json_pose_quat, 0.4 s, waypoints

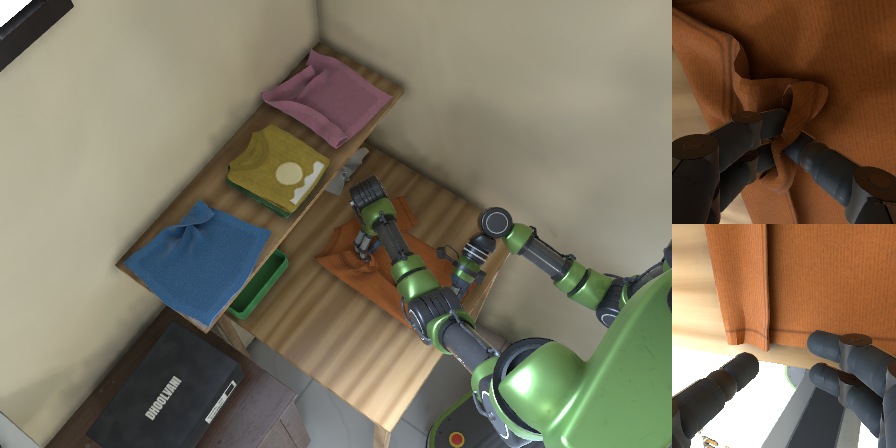R 383 44 876, -12 40 -91, 26 -87 -42, 30, tips 0 -24 145, 12 23 146, -12 23 146. L 624 115 835, -14 44 -89, -11 -90 -43, 0, tips 0 5 145, 12 -5 147, -12 -6 147. Base. Camera 60 567 2493, 37 -24 -90, -61 -79 -4
{"right": {"position": [0.383, 0.044, 0.876], "rotation": [0.214, -0.966, -0.144, 0.032], "gripper": 0.030, "thumb": [0.000, -0.024, 0.145], "index": [0.012, 0.023, 0.146], "middle": [-0.012, 0.023, 0.146]}, "left": {"position": [0.624, 0.115, 0.835], "rotation": [0.224, -0.970, 0.039, 0.081], "gripper": 0.000, "thumb": [0.000, 0.005, 0.145], "index": [0.012, -0.005, 0.147], "middle": [-0.012, -0.006, 0.147]}, "base": [0.000, 0.000, 0.000]}

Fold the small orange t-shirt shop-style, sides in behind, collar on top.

{"right": {"rotation": [0.215, -0.965, -0.144, 0.033], "gripper": 0.031, "thumb": [0.000, -0.025, 0.145], "index": [0.012, 0.023, 0.147], "middle": [-0.012, 0.024, 0.147]}, "left": {"position": [0.626, 0.111, 0.835], "rotation": [0.245, -0.965, 0.044, 0.087], "thumb": [0.000, -0.026, 0.124], "index": [0.012, 0.021, 0.132], "middle": [-0.012, 0.021, 0.132]}}
